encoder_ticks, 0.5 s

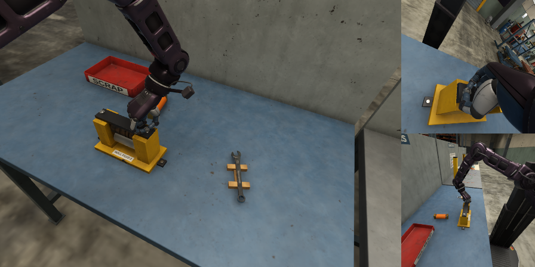R joints 19 119 -112 88 7 66 4, 10 -505 122, 1 -1 -100, 34 94 -1, 2, tips 15 28 90, 15 48 91, 6 36 57, -8 34 51, -18 34 46. Torso joints 741. Base. Camera -326 -208 573, 34 -60 -72, -84 -54 5
2267,3397,770,3044,2127,2794,2092,2,15,28,90,15,48,91,6,36,57,-8,34,51,-18,34,46,741,0,0,2048

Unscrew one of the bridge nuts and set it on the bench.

2106,3423,1040,3196,1616,2682,1920,0,15,34,87,16,42,88,6,36,54,-8,34,49,-18,33,43,742,0,0,2048
